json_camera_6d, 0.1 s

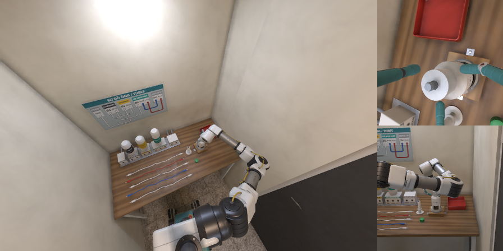R 128 123 1198, -4 15 99, 7 99 -14, 72, tips 0 -43 199, 37 21 199, -36 21 199. Base. Camera 1211, 0 -61 -79
{"arm": {"position": [0.128, 0.123, 1.198], "rotation": [0.997, -0.065, 0.046, 0.071, 0.987, -0.145], "gripper": 0.072, "thumb": [0.000, -0.043, 0.199], "index": [0.037, 0.021, 0.199], "middle": [-0.036, 0.021, 0.199]}, "base": [0.000, 0.000, 0.000]}

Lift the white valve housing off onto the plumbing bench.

{"arm": {"position": [0.127, 0.123, 1.200], "rotation": [0.997, -0.065, 0.047, 0.071, 0.987, -0.145], "gripper": 0.066, "thumb": [0.000, -0.037, 0.199], "index": [0.032, 0.019, 0.199], "middle": [-0.032, 0.019, 0.199]}, "base": [0.000, 0.000, 0.000]}
